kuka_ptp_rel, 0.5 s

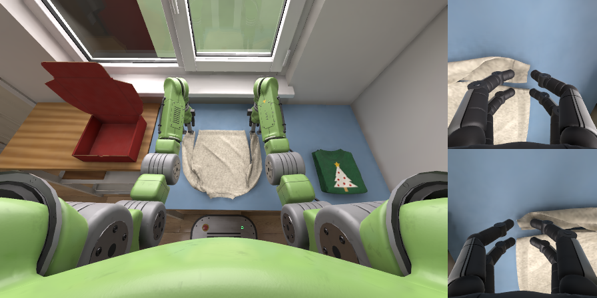R joints -5 12 46 45 134 129 -41, 583 -157 58, 0 0 -100, -100 2 0, 26, tips 18 -21 146, 18 21 147, -18 21 147, -18 -21 146. L joints -2 13 42 49 133 130 -46, 585 178 56, 0 0 -100, 100 -2 0, 26, tips 19 21 146, 18 -21 147, -18 -21 146, -18 21 146. Torso joints 676. Base. Head 0 62. Camera 99 0 744, 47 0 -88, 0 -100 0

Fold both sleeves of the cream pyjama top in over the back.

R: PTP_REL {A1 0.17, A2 0.72, A3 -0.51, A4 -0.89, A5 0.62, A6 -0.75, A7 -0.52}
R: GRIP(26.7)
L: PTP_REL {A1 0.01, A2 0.26, A3 -0.50, A4 -0.01, A5 0.26, A6 -0.43, A7 1.06}
L: GRIP(26.4)
SET_torso({t1 -1.2})
